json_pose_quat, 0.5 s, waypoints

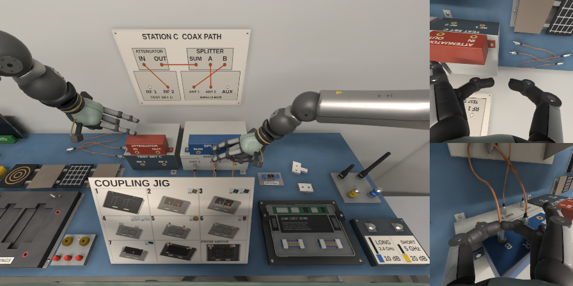R 505 -64 126, 1 56 -83, -4 83 56, 0, tips 0 -10 130, 23 78 145, 0 6 132, -23 78 145. L 560 373 238, 37 0 -93, 0 100 0, 22, tips 0 21 129, 23 -101 131, 0 -19 130, -23 -102 129. Base. Head 0 49. Camera 129 1 650, 66 0 -75, 0 -100 0
{"right": {"position": [0.505, -0.064, 0.126], "rotation": [0.011, -0.019, 0.956, 0.294], "gripper": 0.000, "thumb": [0.000, -0.010, 0.130], "index": [0.023, 0.078, 0.145], "middle": [0.000, 0.006, 0.132], "ring": [-0.023, 0.078, 0.145]}, "left": {"position": [0.560, 0.373, 0.238], "rotation": [0.189, 0.001, 0.982, 0.000], "gripper": 0.022, "thumb": [0.000, 0.021, 0.129], "index": [0.023, -0.101, 0.131], "middle": [0.000, -0.019, 0.130], "ring": [-0.023, -0.102, 0.129]}, "base": [0.000, 0.000, 0.000], "head": [0.001, 0.850]}

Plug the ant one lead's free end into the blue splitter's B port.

{"right": {"position": [0.514, -0.065, 0.129], "rotation": [0.024, -0.016, 0.955, 0.296], "thumb": [0.000, 0.011, 0.112], "index": [0.023, 0.079, 0.145], "middle": [0.000, -0.026, 0.100], "ring": [-0.023, 0.078, 0.146]}, "left": {"position": [0.561, 0.373, 0.237], "rotation": [0.188, 0.001, 0.982, 0.000], "index": [0.023, -0.103, 0.129], "ring": [-0.023, -0.103, 0.129]}, "base": [0.000, 0.000, 0.001]}
